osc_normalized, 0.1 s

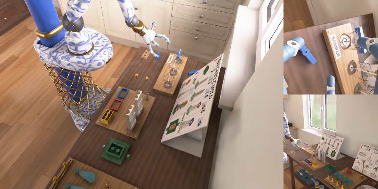R 471 272 89, 63 30 -71, 69 -64 34, 106, tips 0 -61 146, 53 30 147, -53 31 147. Base. Camera 847 -653 849, -30 55 -78, 88 48 0

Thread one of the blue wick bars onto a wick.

[-0.022, 0.022, -0.032, 0.007, -0.036, -0.023, -0.49, 0.000, 0.000, 0.000, 0.000, 0.000, 0.000, 0.000, 0.000, 0.000, 0.000, 0.000, 0.000]
